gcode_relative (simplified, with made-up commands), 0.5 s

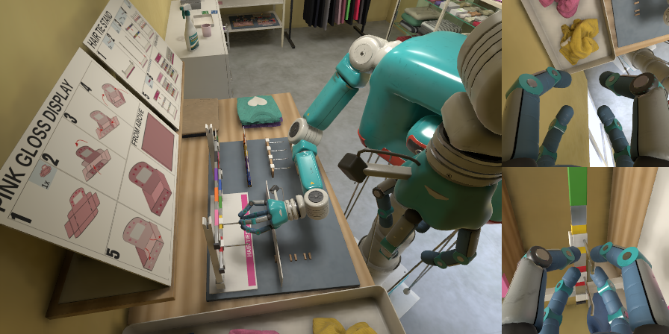R 524 -216 161, 87 -46 -19, 21 69 -69, 19, tips 0 -16 123, 16 0 123, 0 17 123, -16 0 123. L 502 142 552, 0 0 -100, 0 -100 0, 42, tips 0 28 123, 28 0 123, 0 -28 123, -28 0 123. Base. Camera 750 185 861, -37 -58 -72, -82 57 -3

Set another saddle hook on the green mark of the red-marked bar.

T1 G91 G1 X-101.3 Y-23.9 Z-5.0 A0.8 B1.9 C-0.4 S19.5
T2 G91 G1 X0.0 Y0.0 Z0.0 A0.0 B0.0 C0.0 S42.0
